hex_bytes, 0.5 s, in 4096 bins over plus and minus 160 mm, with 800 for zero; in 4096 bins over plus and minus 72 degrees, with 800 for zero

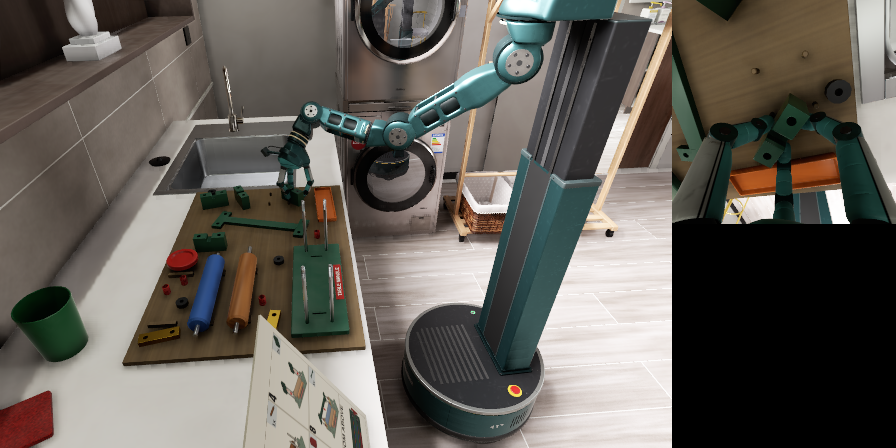R -145 627 1115, -8 99 -9, 68 12 73, 33, tips 0 -22 154, 23 13 153, -23 13 153. Base. Camera 672, -1 56 83, 100 2 0

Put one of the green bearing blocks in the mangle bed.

60D55649A8227C8716DD680075584E87084B81778E84C825800800800
